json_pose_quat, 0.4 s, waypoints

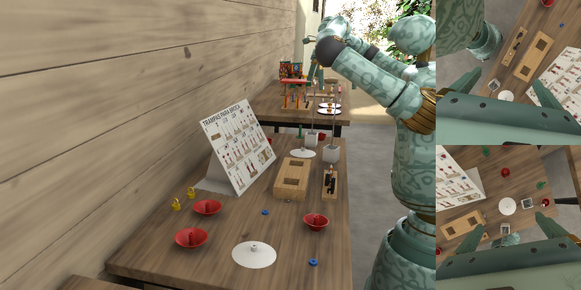R 525 -238 1108, 24 0 -97, -3 -100 0, 110. L 384 -14 1107, -10 21 -97, 90 44 0, 110. Base. Camera 165 1368 1344, 44 -84 -33, -89 -46 -2
{"right": {"position": [0.525, -0.238, 1.108], "rotation": [0.000, -0.993, 0.013, -0.120], "gripper": 0.110}, "left": {"position": [0.384, -0.014, 1.107], "rotation": [0.099, -0.525, -0.843, -0.060], "gripper": 0.110}, "base": [0.000, 0.000, 0.000]}

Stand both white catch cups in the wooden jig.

{"right": {"position": [0.526, -0.238, 1.107], "rotation": [0.001, -0.993, 0.011, -0.121]}, "left": {"position": [0.383, -0.014, 1.108], "rotation": [0.099, -0.525, -0.843, -0.061]}, "base": [-0.016, -0.063, -0.169]}
